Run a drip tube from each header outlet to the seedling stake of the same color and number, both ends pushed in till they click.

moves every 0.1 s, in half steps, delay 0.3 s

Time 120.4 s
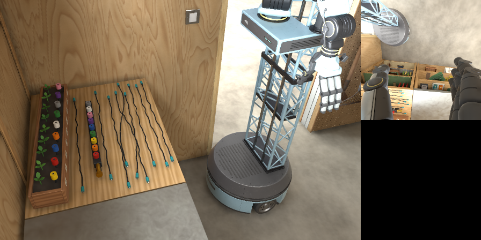C541 R635692515500600499535500406152t500408676i530590678m500590678r470590678e609539591

hold
B500500503
B500500509
B500500519
R503500500 B500500530
B500500540
B500500548
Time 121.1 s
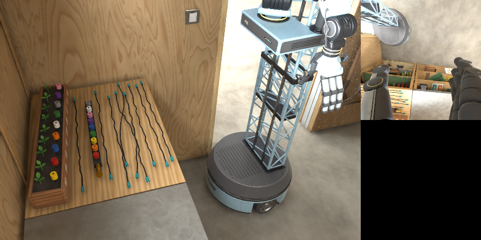C541 R638692515500600499537499407152t500408676i530590678m500590678r470590678e609539591

R501500501 B500500555
B500500562
B500500568
R501498501 B500500573
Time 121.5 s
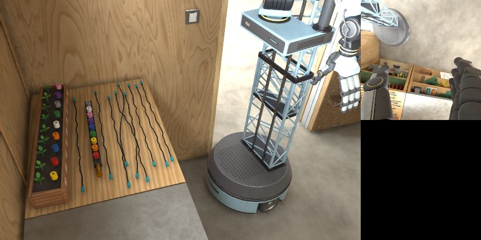C541 R658692517500600500549500413152t500408676i530590678m500590678r470590678e620539588

B500500576
B500500578
B500500579
B500500579
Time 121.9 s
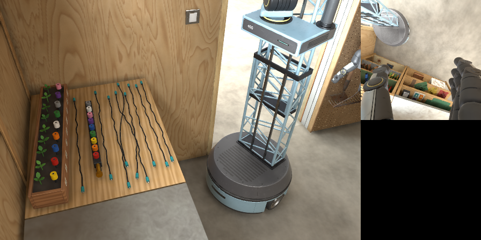C541 R684692524500600500564500423152t500408676i530590678m500590678r470590678e631539587

B500500577
B500500574
R499500501 B500500569
B500500564
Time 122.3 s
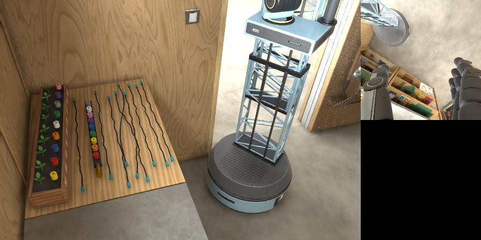C541 R713692538500600500580500440152t500408676i530590678m500590678r470590678e647539588

B500500557
B500500550
R499500499 B500500541
B500500532
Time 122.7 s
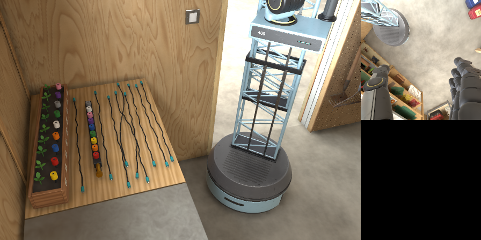C541 R737692558500600500591500459152t500408676i530590678m500590678r470590678e664539593

B500500523
R496500498 B500500513
B502500504
B508500500
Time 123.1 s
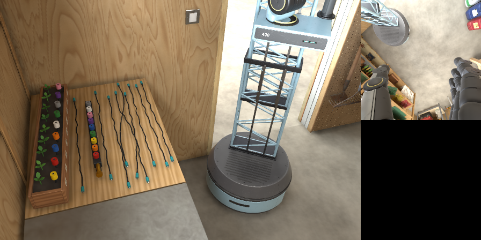C541 R747692569500600499595500468152t500408676i530590678m500590678r470590678e671539596

B517500499
R499500496 B528500500
B537500500
B546500500
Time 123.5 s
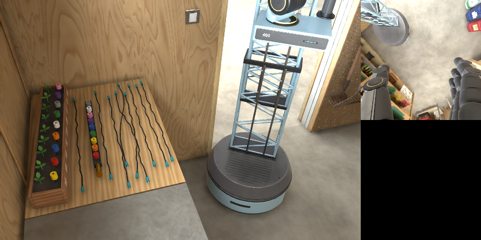C541 R746692567500600499595500469152t500408676i530590678m500590678r470590678e670539593

B553500499
B560500500
B565500500
B569500500
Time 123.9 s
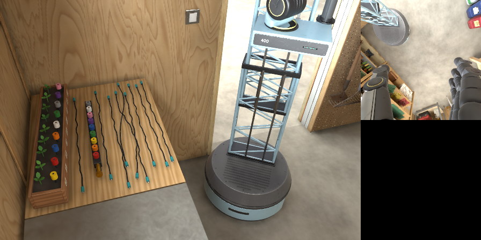C541 R741692552500600499595500469152t500408676i530590678m500590678r470590678e666539581

B571500500
B571500500
B570500500
B568500499
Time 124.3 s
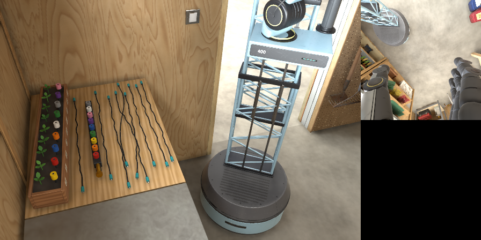C541 R731692522500600500595500469152t500408676i530590678m500590678r470590678e655539549

B565500500
B559500500
B553500500
B545500499
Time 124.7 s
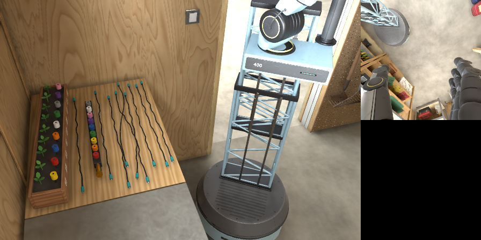C541 R722692495500600500595500469152t500408676i530590678m500590678r470590678e646539522

B536500500
B527500500
B517500500
hold
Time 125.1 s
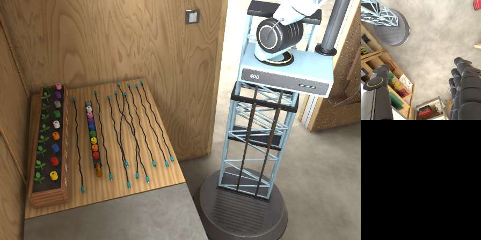C541 R716692476500600500595500469152t500408676i530590678m500590678r470590678e640539503

B501500495
B500500487
B500500476
R496500496 B500500466
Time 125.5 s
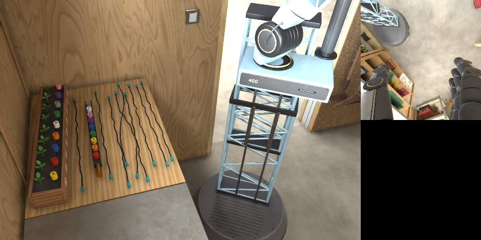C541 R715692472500600500595500468152t500408676i530590678m500590678r470590678e638539499

B500500457
R499498501 B500500449
B500500442
R497500497 B500500436
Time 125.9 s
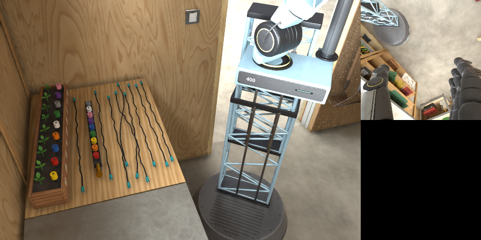C541 R707692463500600500592500461152t500408676i530590678m500590678r470590678e635539497

B500500430
B500500426
B500500423
B500500422
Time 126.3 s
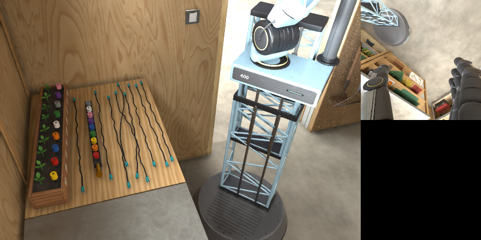C541 R686692444500600500583500444152t500408676i530590678m500590678r470590678e620539491

B500500421
R499498501 B500500422
B500500424
R499500501 B500500428
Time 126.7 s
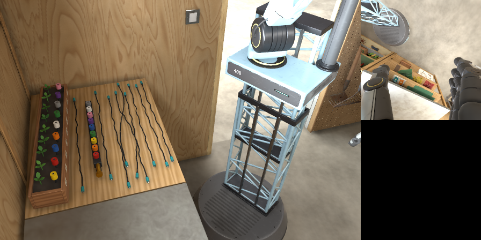C541 R661692430500600500570500429152t500408676i530590678m500590678r470590678e608539489

B500500433
B500500440
B500500447
B500500454
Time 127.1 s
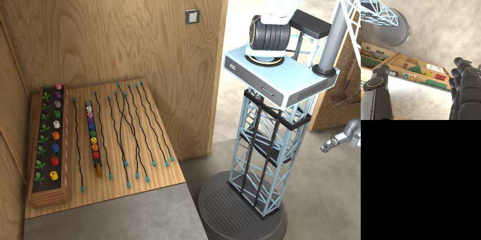C541 R628692420500600500551500414152t500408676i530590678m500590678r470590678e588539491

R503498500 B500500463
B500500472
R504500502 B500500482
hold
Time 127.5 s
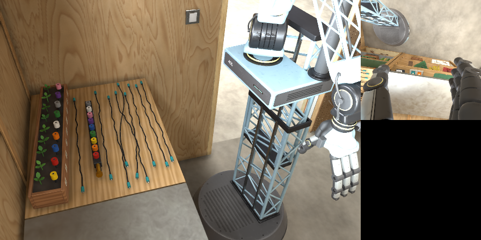C541 R608692418500600500538500408152t500408676i530590678m500590678r470590678e579539493

hold
hold
B500500500
R499506501e500506500
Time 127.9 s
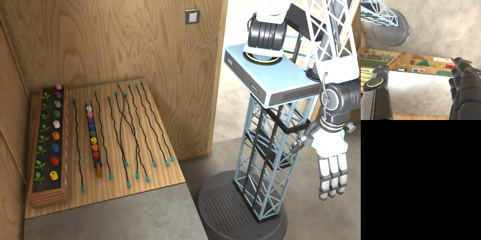C541 R604692418500600499535499406152t500408676i530590678m500590678r470590678e577539494

R500514500e500514500
R500524500e500524500
R500530500e499532501
R499536501e499538501
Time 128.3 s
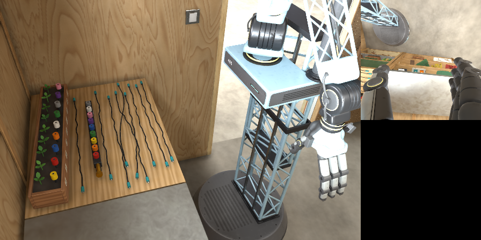C541 R604693418500600499535500407152t500408676i530590678m500590678r470590678e577540494

R499544501e500542500
R501550501e500546494
R501552501e500546494
R500548500e500544497
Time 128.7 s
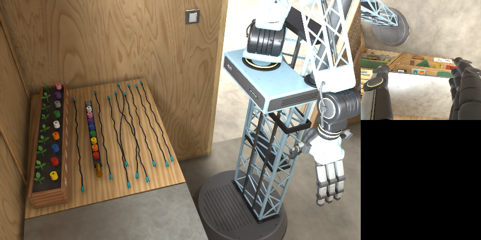C541 R604701418500600499535500406152t500408676i530590678m500590678r470590678e577548494

R500542500e500544500
R500540500e500542503
R499542501e500542503
R499544501e500544500
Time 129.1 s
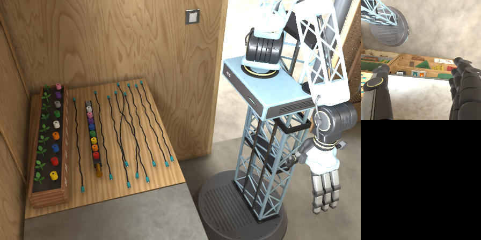C541 R604711418500600500536500407152t500408676i530590678m500590678r470590678e577558493

R500544500e500544500
R500544500e500544500
R500542500e500544500
R499544501e500544500
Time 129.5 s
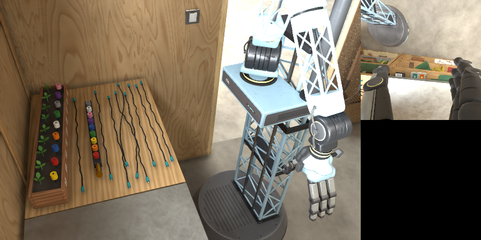C541 R604721418500600499535500407152t500408676i530590678m500590678r470590678e577567493

R500542500e500544500
R501542501e500542503
R501542501e500542500
R500542503e500542500
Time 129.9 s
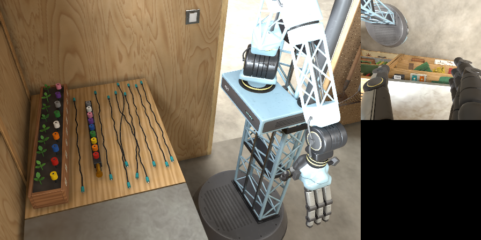C541 R604729418500600500535500407152t500408676i530590678m500590678r470590678e577574493

R500540500e500542500
R500542500e500542500
R500542500e500542500
R499542501e500542500
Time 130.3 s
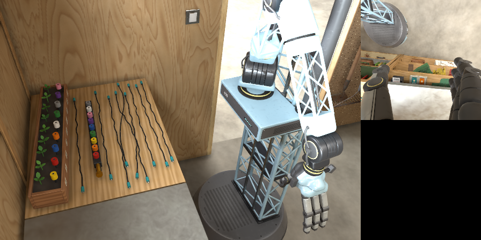C541 R604739418500600500535500407152t500408676i530590678m500590678r470590678e577585493

R499540501e500542503
R500544500e500544500
R500544500e500544500
R500542500e500542500
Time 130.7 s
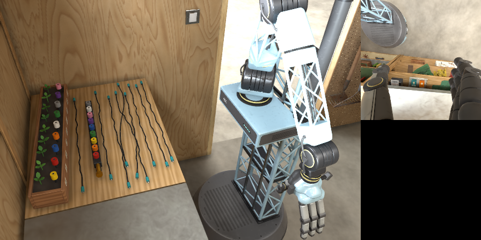C541 R604747418500600500535500407152t500408676i530590678m500590678r470590678e577592493

R499540501e500542500
R501540501e500542500
R500542500e500542500
R500542500e500542500
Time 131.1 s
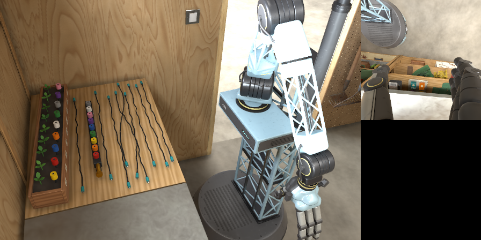C541 R604756418500600500535500407152t500408676i530590678m500590678r470590678e577601493

R499540501e500542500
R500538500e500540503
R500534500e500538506
R500526500e500534508
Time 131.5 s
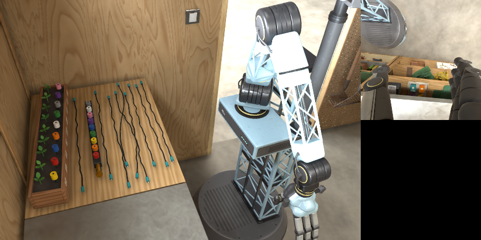C541 R604766418500600500535500407152t500408676i530590678m500590678r470590678e577612493

R500518500e500522506
R501510501e501510501
hold
hold
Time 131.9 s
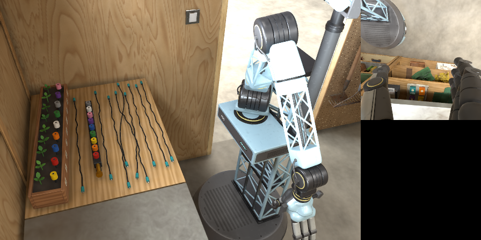C541 R604771418500600499535499406152t500408676i530590678m500590678r470590678e577619494

R499500501
hold
hold
Ri500502499r500502499
Ri500511495r500511495
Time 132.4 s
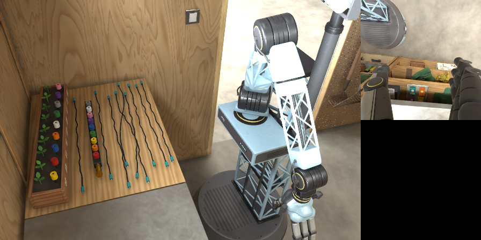C541 R604772418500600499535500407152t500408676i530590678m500590678r470590678e577619494

Ri500517491r500517491
Ri500523487r500523487
Ri500521487r500521487
Ri500518487r500518487
hold
R500500500
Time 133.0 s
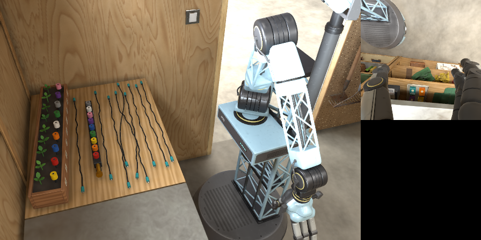C541 R604772418500600499535500407152t500407676i530611667m500590678r470611667e577619494

hold
R491496508t500504500m500497500
R474490521501502499500t500507500m500493500
R452484539503506500500t500509500m500491500
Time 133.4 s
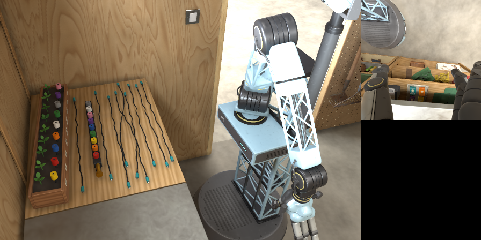C541 R604772418500600499535500407152t500407676i530624657m500590678r470624657e577619494

R428484552506512500500t500510499m500490499
R415488561508518500500t500510499m500490499
R407490564511520501500t500508500m500490500
R407490564514522501500t500507500m500490500
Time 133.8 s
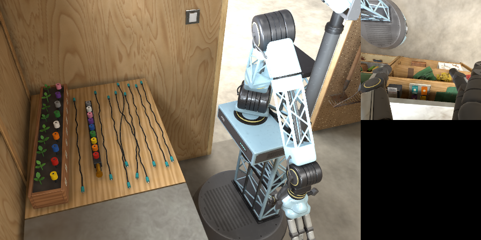C541 R597770424500600501533501406142t500416676i530625657m500581679r470625657e574616501

R409492564514522501500t500506500m500490500
R409492564513522499500t500507500m500489500
R411494565511522501500t500507499m500489500
R408494565511522501500t500508499m500489500
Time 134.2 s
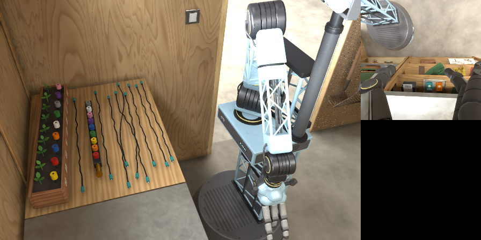C541 R578767437501600508518508402119t500426676i530625657m500568678r470625657e569612510

R409494564513522502500t500508500m500489500
R411492565511522503500t500508500m500489498
R411492565510520502500t500509500m500488492
R409492567510520502500t500509500m500488488
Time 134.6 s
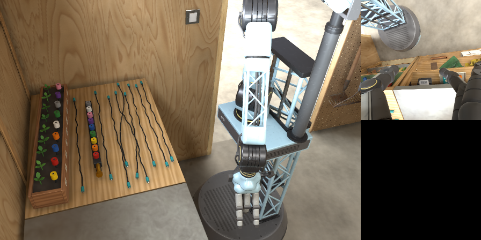C541 R561766449503599515505515401100t500433676i530625657m500556678r470625657e567611515

R409494567510520502500t500510500m500490485
R411494568508520503500t500509500m500491490
R413492571508520503500t500510495m500491495
R413492571510520502500t500510490m500490499
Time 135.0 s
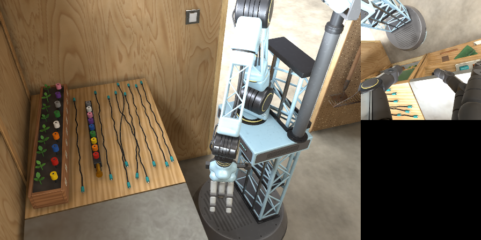C541 R542765463505598521489521403075t500442676i530625657m500540670r470625657e563610521

R415492570510520502500t500511485m500489499
R415494570507520502500t500510486m500494499
R415494573507520502500t500510491m500496500
R416494574508520503500t500508496m500498500
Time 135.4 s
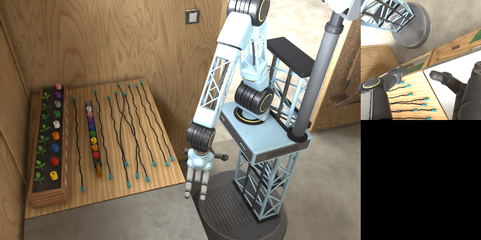C541 R521763480508596526473528408047t500457669i530625657m500527661r470625657e558610526

R417494576508520503500t500506499
R417494576506520503500t500505501
R419496577506520503500t500506501
R419496577507520502500t500506501
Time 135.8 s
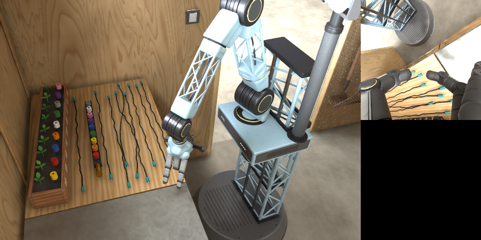C541 R503762495512595529459532414029t500469657i530625657m500521660r470625657e552611529

R421496577507520502500t500501500m500499500
R420496578506520503500t500503498i500498501m500493497r500498501
R423498581506520503500t500501500i500500499m500501500r500500499
R423498581506518503500t500502499i500499500m500497499r500499500
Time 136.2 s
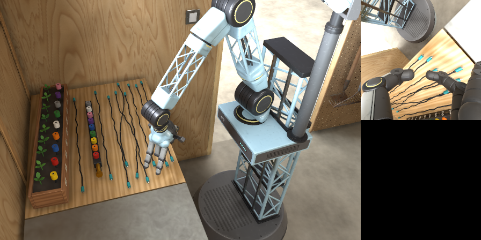C541 R488761510515594531448534422024t500474658i530625657m500521660r470625657e546612531

R423498581505518506500t500501501i500502499m500503502r500502499
R423498581505520506500m500502501
R426498582504520504500
R424500583504518504500
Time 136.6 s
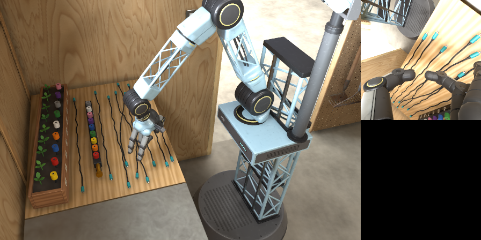C541 R470760529519593531435536433019t500476657i530623657m500518659r470623657e535616534

R425500584504518504500
R427502586504518504500
R428504585504518504500
R430504586505518506500
